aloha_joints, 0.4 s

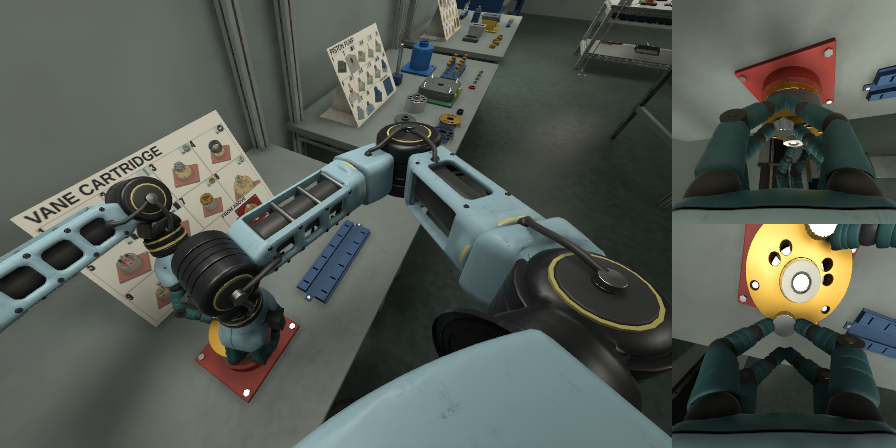R joints 82 26 -90 127 -98 92 -32, 301 -27 114, 0 0 -100, 68 -73 0, 17, tips 19 -16 130, 19 17 130, -19 6 130, -19 -4 131. L joints 81 15 -89 75 -73 98 -24, 412 22 104, -47 -4 -88, 7 -100 0, 0, tips 19 5 129, 19 -4 130, -19 -17 131, -19 17 130. Torso joints 678. Base. Camera 117 -45 574, 53 -38 -76, -58 -81 0
[1.411, 0.261, -1.554, 1.310, -1.270, 1.716, -0.428, 0.00, 0.019, 0.005, 0.129, 0.019, -0.004, 0.130, -0.019, -0.017, 0.131, -0.019, 0.017, 0.130, 1.437, 0.451, -1.571, 2.210, -1.704, 1.599, -0.561, 0.16, 0.019, -0.016, 0.130, 0.019, 0.017, 0.130, -0.019, 0.006, 0.130, -0.019, -0.004, 0.131, 0.678, 0.000, 0.000, 0.000]

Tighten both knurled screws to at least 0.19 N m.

[1.420, 0.226, -1.561, 1.281, -1.283, 1.745, -0.509, 0.00, 0.019, -0.015, 0.116, 0.019, 0.029, 0.105, -0.019, 0.020, 0.108, -0.019, -0.018, 0.109, 1.438, 0.451, -1.570, 2.210, -1.705, 1.599, -0.557, 0.02, 0.019, 0.008, 0.119, 0.016, -0.019, 0.108, -0.019, -0.027, 0.105, -0.019, 0.030, 0.104, 0.678, 0.000, 0.000, 0.000]
